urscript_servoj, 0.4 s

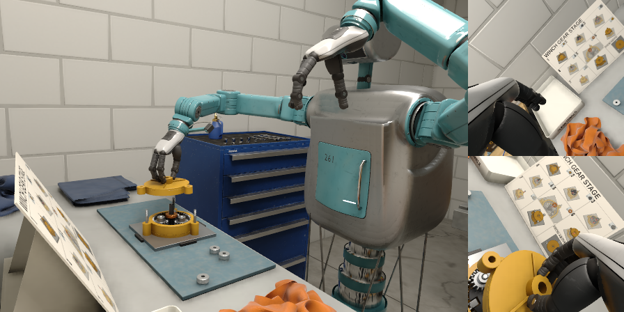R joints 106 57 -99 99 80 -51 20, 576 -257 972, 0 -1 -100, 90 44 0, 27, tips 16 25 124, 22 67 125, 4 68 125. L joints 113 48 -55 116 84 -112 62, 447 220 1213, 0 0 -100, -100 0 0, 96, tips 15 12 123, 21 -106 124, 4 -106 125. Torso joints 271. Base. Camera 903 709 1226, -49 -85 -18, -87 49 4
servoj([1.8454, 0.9978, -1.7331, 1.7354, 1.4047, -0.8875, 0.3523]) # right
rq_move(183) # right
set_thumb([0.016, 0.025, 0.124]) # right
set_index([0.022, 0.067, 0.125]) # right
set_middle([0.004, 0.068, 0.125]) # right
servoj([1.9788, 0.8441, -0.9670, 2.0219, 1.4582, -1.9490, 1.0767]) # left
rq_move(0) # left
set_thumb([0.015, 0.012, 0.123]) # left
set_index([0.021, -0.106, 0.124]) # left
set_middle([0.004, -0.106, 0.125]) # left
set_torso([0.271])
set_base([0.000, 0.000, 0.0000])

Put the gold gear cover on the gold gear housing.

servoj([1.7924, 0.9368, -1.7501, 1.7632, 1.3319, -0.8344, 0.4110]) # right
rq_move(222) # right
set_thumb([0.018, 0.050, 0.115]) # right
set_index([0.021, 0.051, 0.120]) # right
set_middle([0.004, 0.057, 0.122]) # right
servoj([1.9760, 0.8464, -0.9672, 2.0262, 1.4579, -1.9473, 1.0788]) # left
